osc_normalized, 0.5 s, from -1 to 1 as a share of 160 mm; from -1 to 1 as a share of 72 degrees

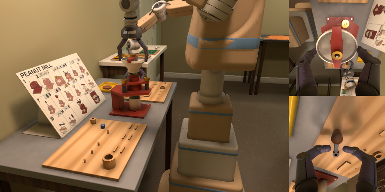R 444 -284 50, -3 6 -100, -87 -50 0, 28, tips 0 -23 130, 0 22 131. L 360 14 268, 1 -11 -99, 100 3 0, 102, tips 0 60 147, 0 -59 147. Base. Camera 64 969 478, 23 -90 -37, -97 -24 -2

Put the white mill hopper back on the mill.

[0.000, 0.000, 0.000, 0.000, 0.000, 0.000, 0.56, 0.000, 0.000, 0.000, 0.000, 0.000, 0.000, 0.004, -0.002, -0.095, 0.000, 0.000, 0.000, -0.39, 0.000, 0.000, 0.000, 0.000, 0.000, 0.000, 0.000, 0.000, 0.000]
